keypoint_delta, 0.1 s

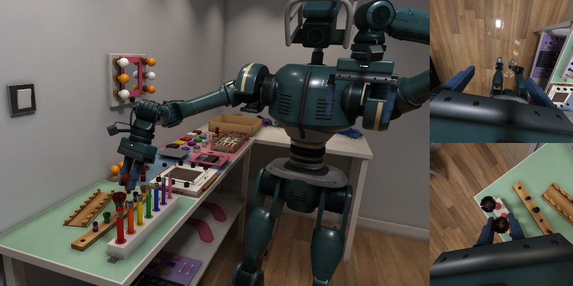R -224 364 821, -23 93 -28, -76 1 65, 30. L 329 119 716, 0 100 0, -88 0 48, 110. Base. Camera 556, 1 27 96, 100 -5 0

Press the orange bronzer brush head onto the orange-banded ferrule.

R504515501479501520523501482 L500500500 B500500500
